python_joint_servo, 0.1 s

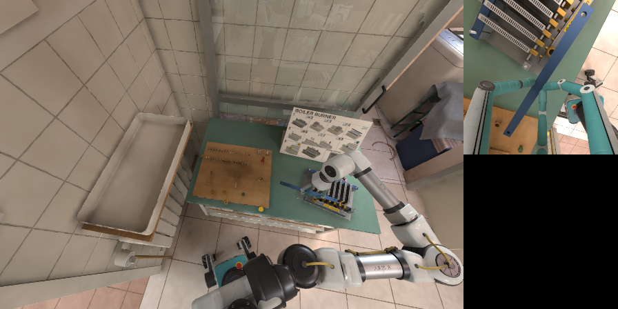R joints 93 115 -79 121 -85 95 48, 278 -494 125, 0 0 -100, -75 66 0, 12, tips 0 -18 199, 5 8 196, -6 8 196. Torso joints 244. Base. Camera 157 -36 991, 47 -18 -86, -36 -93 -1
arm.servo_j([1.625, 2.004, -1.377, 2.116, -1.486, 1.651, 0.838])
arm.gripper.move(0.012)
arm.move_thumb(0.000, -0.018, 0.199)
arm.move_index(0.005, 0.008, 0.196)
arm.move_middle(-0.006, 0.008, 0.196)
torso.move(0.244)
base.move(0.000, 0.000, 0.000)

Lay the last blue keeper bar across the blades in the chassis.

arm.servo_j([1.635, 2.143, -1.408, 2.012, -1.496, 1.644, 0.624])
arm.gripper.move(0.000)
arm.move_thumb(0.000, 0.000, 0.193)
arm.move_index(-0.003, -0.004, 0.192)
arm.move_middle(0.002, -0.003, 0.192)
